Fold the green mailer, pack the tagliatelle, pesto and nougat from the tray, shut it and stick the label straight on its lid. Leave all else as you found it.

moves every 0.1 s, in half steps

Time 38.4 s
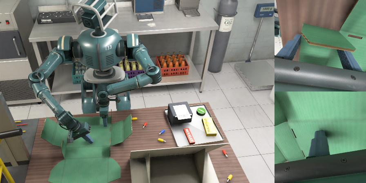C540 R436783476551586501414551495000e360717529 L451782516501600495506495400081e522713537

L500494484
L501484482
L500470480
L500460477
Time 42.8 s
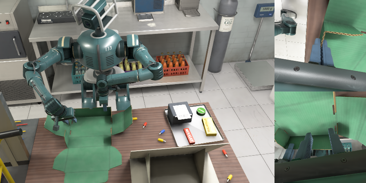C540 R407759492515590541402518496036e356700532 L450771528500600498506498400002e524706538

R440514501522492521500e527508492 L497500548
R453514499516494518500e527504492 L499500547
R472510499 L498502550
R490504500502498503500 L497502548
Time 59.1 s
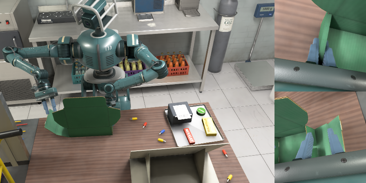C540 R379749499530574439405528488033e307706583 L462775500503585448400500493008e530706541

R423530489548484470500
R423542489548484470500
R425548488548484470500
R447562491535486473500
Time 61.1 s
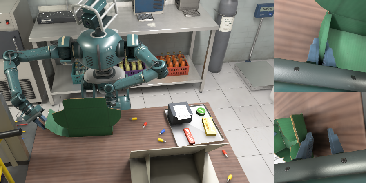C540 R371775497561576479422562494033e310709575 L462775500503585447400500493008e530706541

R521496501500502487500
R538490503503502478532
R544480504503500475500
R547472501501500476500
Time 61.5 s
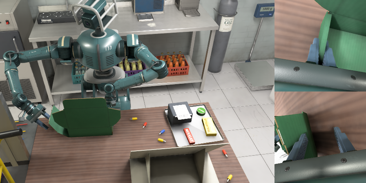C540 R376773498569569479429570495059e310710575 L462775500504585447400500493008e530706541

R553472499499502483500
R558476496498502491500
R561484493498502497500e510488480
R561492493497504500495e510492477
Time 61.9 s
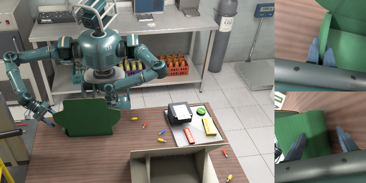C540 R387767498575562477436577495069e311709572 L462775500504585447400500493008e530706540

R561498493497504500500e511492476 L503522500507500499500
R559500494497504500492e517488469
R555500492495506504500e520480467
R548500493494508512500e521466468
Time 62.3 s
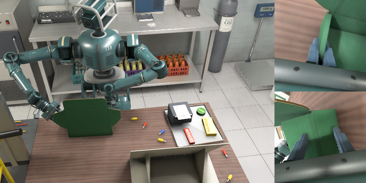C540 R400766497574561473435576495058e314707566 L462775500504585447400500492008e530706540

R538504493491508530500e538426458
R527510492489508547496
R514514492490506551500e586366445
R502518493490506549500e579404455
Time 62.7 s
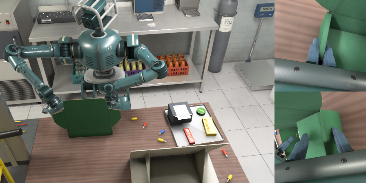C540 R406766496557574465420559494054e326687557 L462775500504585447400500492008e530706540

R499522496490506549495e559456462
R498524494488506555500e548494457
R495528494488504560495e552514449
R493532495487502558496e555520447
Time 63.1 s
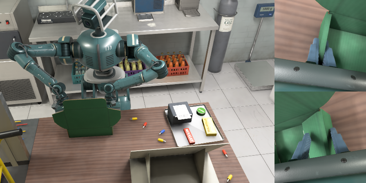C540 R406771496522587455402521493044e337682548 L462775500504585447400500492008e530706540

R491536495488502553496e553530448
R489538496492502542500e539538456
R486536495497502528485e522540470
R488528497501500514500e505532486
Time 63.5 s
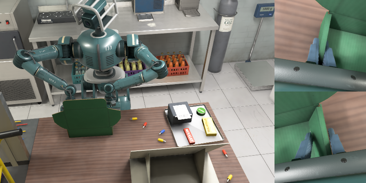C540 R404777495496586449401491493032e345689540 L462775500504585447400500492008e530706540

R492518499502500506469e492524496
R493512498501500502500e486520501
R500510497502500496500e484524502
R503510498503500490500e473530508
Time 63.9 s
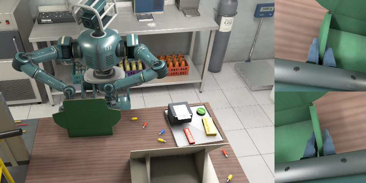C540 R402778496498586449401493493011e340693541 L462775499504584447400500493008e530706541

R500512497503502490500 L500522500
R499512496502504496500
hold
R498510497502502499500
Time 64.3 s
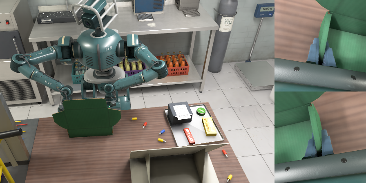C540 R403778496504586449400500492008e336696543 L462775499504585447400500493008e530706540

hold
hold
R499500496 L502506499506500501500
R499492496500500500500 L503492498502500499500
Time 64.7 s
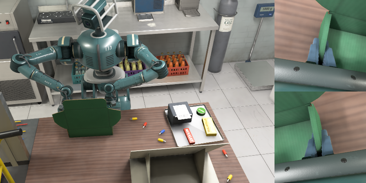C540 R403778496504586449400500492008e336696543 L462775499504584447400500493008e530706541

R499490496 L503490498500500500500
L502492499
hold
R497500500
hold
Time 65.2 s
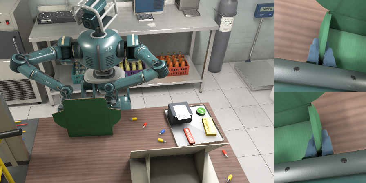C540 R403776495504586449400500492008e336695543 L462774499504584447400500493008e531705541

B500504500
B501512500
B503520500
B504527500
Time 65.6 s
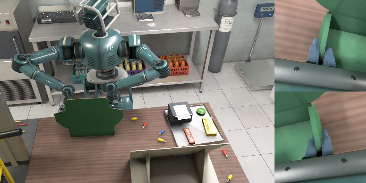C540 R407776495504586449400500492008e340696543 L466774499504584447400500493008e535705540

B504531500
B504532500
B504530500
B503527500
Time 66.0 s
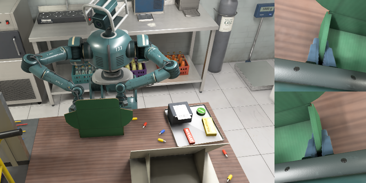C540 R420776494503586449400499492008e353695542 L480774498504584447400500493008e548705539

B502521499
B501513499
hold
hold
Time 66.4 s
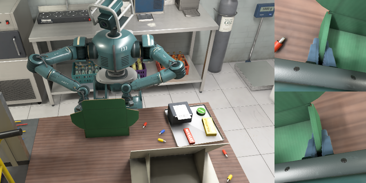C540 R426776494503586449400499493008e359695542 L486774497504584447400500493008e554705539

R497500500
hold
hold
hold
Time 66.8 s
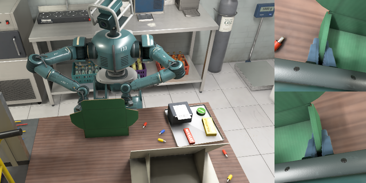C540 R426776494503586449400500493008e359696542 L485774497504584447400500493008e554705539

R500506474 L504512479504500499500
R500510449502500499500 L508522458508500501500
R498512436 L512524447
R493510442499502498513 L516522452506500498513
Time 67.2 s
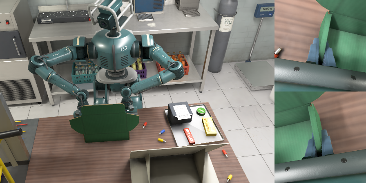C540 R427778485504587450400500492008e362697540 L486775489504585447400500492008e553706538

R482516461498502507500 L521530468507502492500
R477524480495504514514 L523532487503502485508
R475534494494504522500 L519532498500500477500
R475546494493504531500 L520538500500498474500
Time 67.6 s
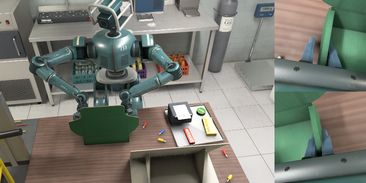C540 R426778482503586449401497490009e363697539 L487778487511584447401509494023e550707537

R475552494492506532500 L522542498504498479500
R479546493493506526500 L520544500503498485500
R486538495
R486538495 L520542500
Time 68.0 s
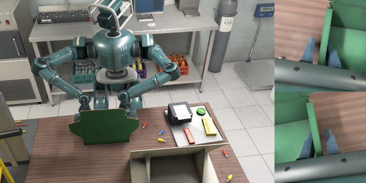C540 R425780482494585447401487490023e367698536 L487779487514583446401513495023e547707536

hold
R486538495496506508500 L520540500504494492500
R491538495498506497500 L516540498502494503500
R496538495499506486491 L512542499502496516491
